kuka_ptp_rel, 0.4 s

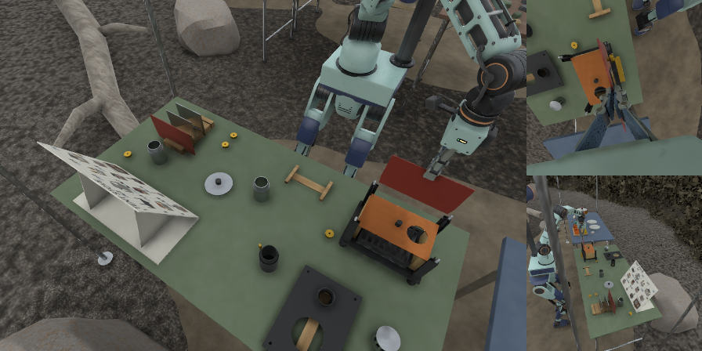R joints -19 32 31 88 -18 65 145, 425 352 298, -1 0 -100, -100 0 1, 2. Torso joints 356. Base. Camera 1024 240 866, -50 -33 -80, -55 84 0

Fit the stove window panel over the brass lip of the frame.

PTP_REL {A1 0.37, A2 -0.12, A3 -0.14, A4 2.43, A5 0.25, A6 -3.06, A7 0.08}
GRIP(0.4)
